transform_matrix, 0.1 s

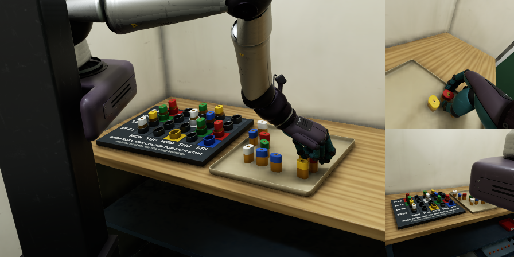R 338 -465 43, 31 -5 -95, -18 -98 0, 28, tips 15 25 124, 24 68 125, 6 68 125, -10 40 66, -22 39 60. Camera -842 -457 629, 90 22 -39, 20 -98 -9
matrix: 0.934 -0.181 0.309 0.338 -0.172 -0.984 -0.054 -0.465 0.313 -0.003 -0.950 0.043; gripper: 0.028; thumb: 0.015 0.025 0.124; index: 0.024 0.068 0.125; middle: 0.006 0.068 0.125; ring: -0.010 0.040 0.066; little: -0.022 0.039 0.060

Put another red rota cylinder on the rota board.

matrix: 0.934 -0.181 0.309 0.338 -0.172 -0.984 -0.054 -0.466 0.313 -0.003 -0.950 0.044; gripper: 0.019; thumb: 0.015 0.029 0.124; index: 0.024 0.063 0.125; middle: 0.006 0.063 0.125; little: -0.021 0.039 0.060
